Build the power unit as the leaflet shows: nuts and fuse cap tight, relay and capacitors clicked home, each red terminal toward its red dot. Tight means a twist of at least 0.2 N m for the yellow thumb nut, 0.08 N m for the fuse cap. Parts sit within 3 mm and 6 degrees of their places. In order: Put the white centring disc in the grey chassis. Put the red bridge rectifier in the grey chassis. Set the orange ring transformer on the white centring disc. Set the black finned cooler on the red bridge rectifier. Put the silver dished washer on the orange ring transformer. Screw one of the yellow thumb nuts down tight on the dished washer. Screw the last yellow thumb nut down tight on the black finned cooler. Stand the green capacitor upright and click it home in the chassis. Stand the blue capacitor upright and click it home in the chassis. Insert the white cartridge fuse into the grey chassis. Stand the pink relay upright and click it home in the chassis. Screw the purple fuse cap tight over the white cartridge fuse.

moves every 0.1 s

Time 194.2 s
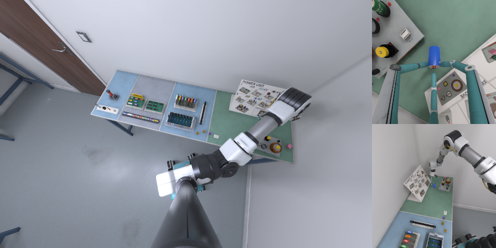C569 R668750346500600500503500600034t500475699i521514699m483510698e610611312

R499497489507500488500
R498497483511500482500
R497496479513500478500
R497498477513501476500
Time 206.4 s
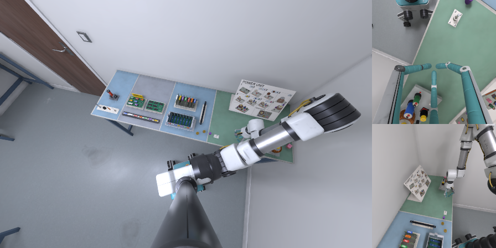C569 R604745311502600501529499596017t500485699i512507699m488507699e606582288

R437512514500486501500e482514552
R437512515499485501500e475515555
R438512514500485501500e470515554
R441511513500486502500e467515549
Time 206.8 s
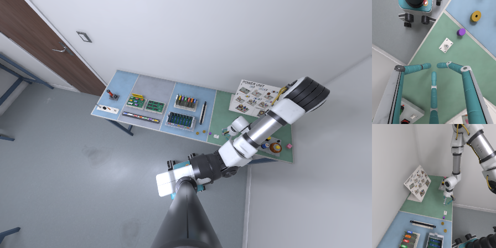C569 R583749316501600500511500599019t500484700i514508700m486508699e596587307

R451509511500489502500e471513538
R463506507500492501500e480511526
R478503503500496501500e492507513
hold
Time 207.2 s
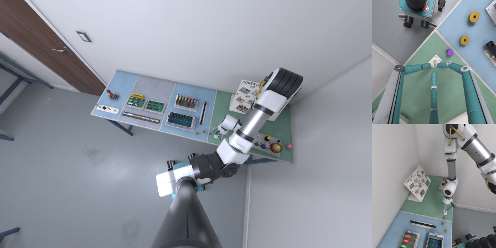C569 R569752319501600500500500600019t500484700i514508700m486508699e586590318

hold
hold
hold
hold
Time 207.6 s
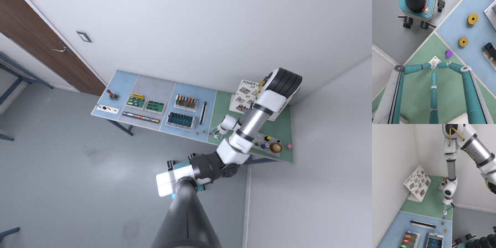C569 R568752319500600500500500600019t500484700i514508700m486508699e587590319

R500506500
R501512500500499500500
R501515500
R500512499
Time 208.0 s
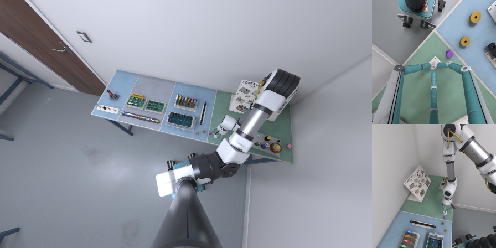C569 R569756319500600500499500600019t500484700i514508700m486508699e588594321

R499507499
hold
hold
Rt500503500i497498500m502499500
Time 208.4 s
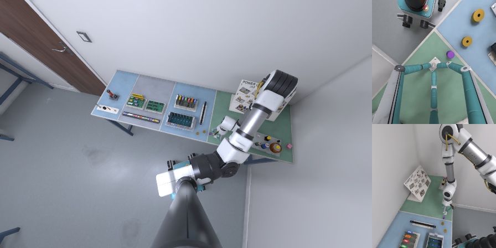C569 R569758319500600500499500600019t500484700i514508700m486508699e589596322

Rt500506500i495497500m504497500
hold
Rt500506500i495497500m504498500
Rt500506500i495497500m504498500
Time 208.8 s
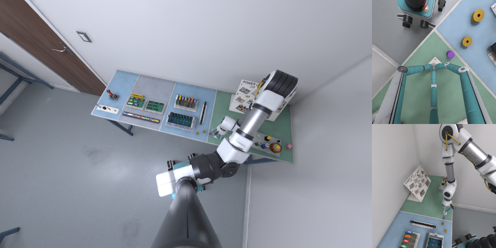C569 R569758319500600500499500600007t500491700i508505700m491505699e589596322

Rt500506500i495497500m504498500
Rt500502499i498499499m502499499
Rt500505497i493496496m507496497
Rt500506497i492495496m508495496
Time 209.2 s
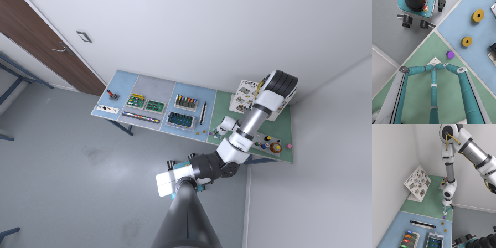C569 R569758319500600500499500600003t500493699i507504700m492505700e589596322

Rm507496497
hold
Rt500505498i492496497
hold
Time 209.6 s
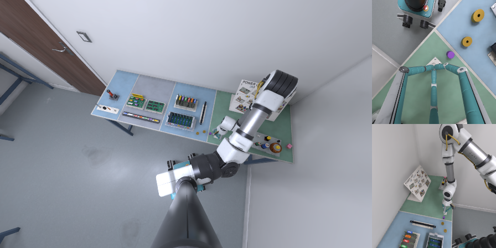C569 R569758319500600500499500600002t500494699i506503699m492504699e589596322

hold
R500492499
R501485499
R507483498
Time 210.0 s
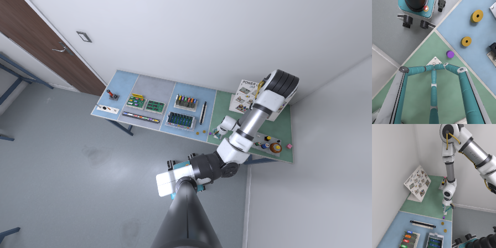C569 R569756319500600500499500600002t500494699i506504699m492504699e588594320

R516486497
R531490495
R545491495
R555491493
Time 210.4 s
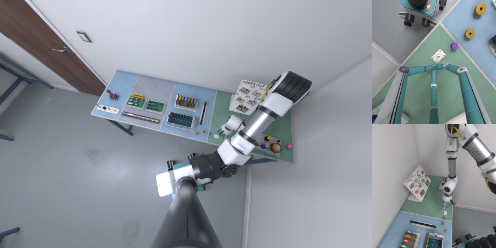C569 R578752318500600500499500600002t500494699i506504699m492504699e594590312

R561490492
R563490492
R564490492t500504499i492497497m508497497
R564490492
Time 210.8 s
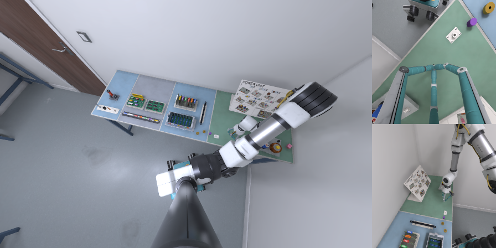C569 R599749316499600500499500600002t500494699i506504699m492505699e604587298

R564490492
R564490492e523504465
R564489492
R564489492
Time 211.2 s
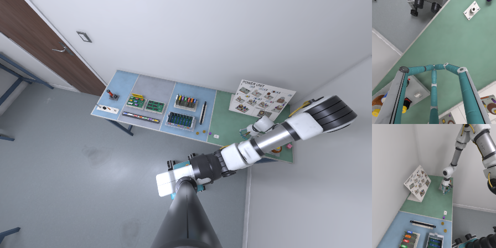C569 R622746314499600500499500600002t500494699i506504699m492505699e611587285

R564489492
R564490492
R563490492
R564490493
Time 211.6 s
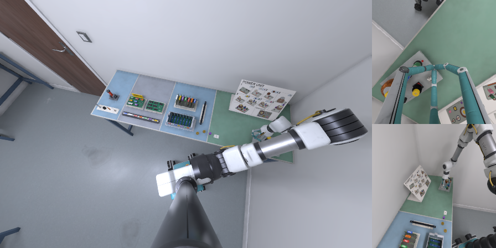C569 R644743312499600500499500600002t500494699i506504699m492505699e616589277

R564489493e520520485
R564490493
R563489492
R563490492
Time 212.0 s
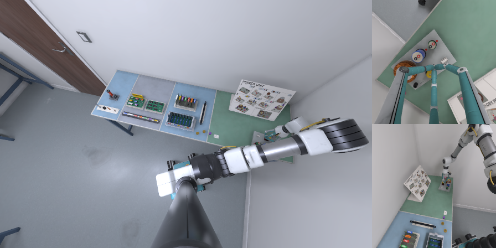C569 R666740310499600500499500600002t500494699i506504699m492505699e622595272

R562490493
R560491493
R555494494
R546503495
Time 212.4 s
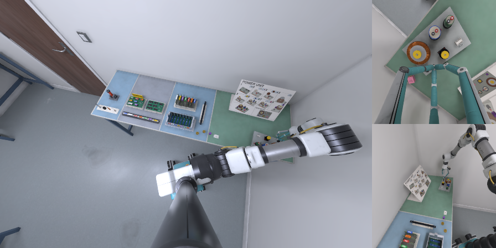C569 R687737307499600500499500600002t500494699i506504699m492505699e627604271

R536514496
R522522497
R511524498
R503516499
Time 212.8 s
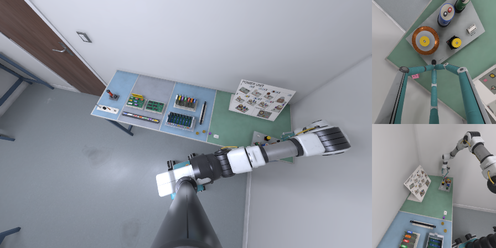C569 R697744306499600500499500600002t500494699i506504699m492505699e631614273

R499507499
hold
hold
hold
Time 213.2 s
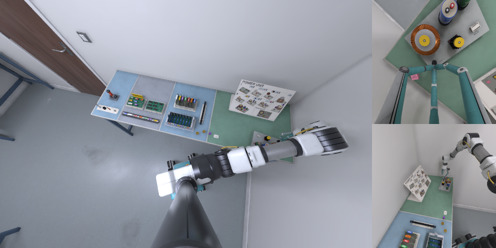C569 R697746306500600500499500600002t500494699i506504699m492505699e632615273

R499499500
R499500500
R498502501
R498503501
R498504500
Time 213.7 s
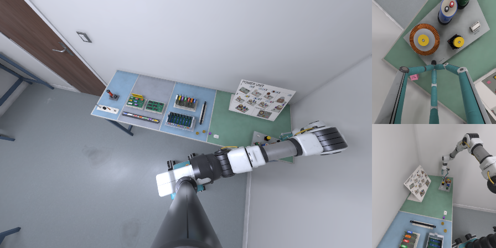C569 R697747307500600500499500600002t500494699i506504699m492505699e632616273

R498503499
R498504498
R498504498
R498505498
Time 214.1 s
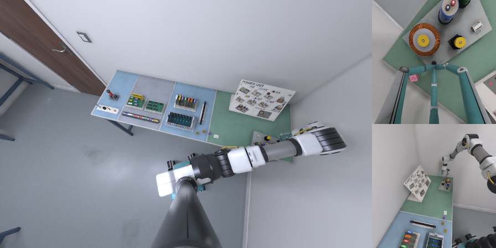C569 R697749306500600500499500600002t500494699i506504699m492505699e632617273

R498504498
R498504498
R499504499
R499505499
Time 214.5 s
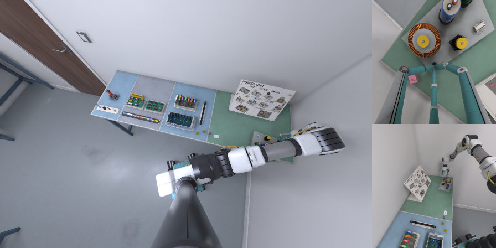C569 R697751306500600500499500600002t500494699i506504699m492505699e633618273

R499505500t500504499m507495497
R498504499
R498502499
hold
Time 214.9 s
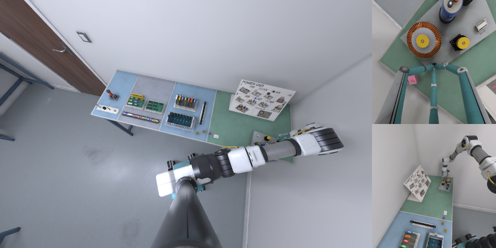C569 R697752306500600500499500600003t500494700i506504699m492504699e633619274

hold
Rt500503499i494497498m506498498
hold
Rt500502499i496498498m505498498
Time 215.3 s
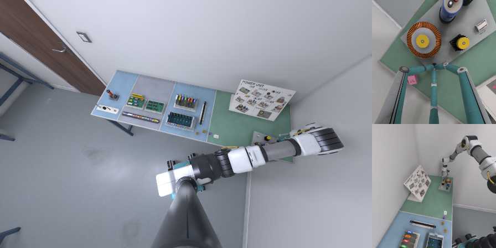C569 R697752306500600500499500600003t500493700i506504700m492504699e633619274

Rt500501500i498499500m501499500
R499499500t500499500i500501500m499500500
Rt500499500i501501500m499500500
Rt500498500i501501500m498501500
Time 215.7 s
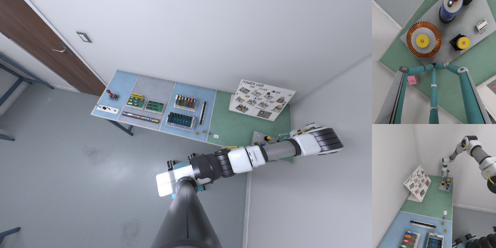C569 R697753306500600500499500600006t500492700i508505700m491505699e633620274

Rt500497500i502501500m498501500
Rt500493500i505503500m495503500
Rm497502500
Rm499501500
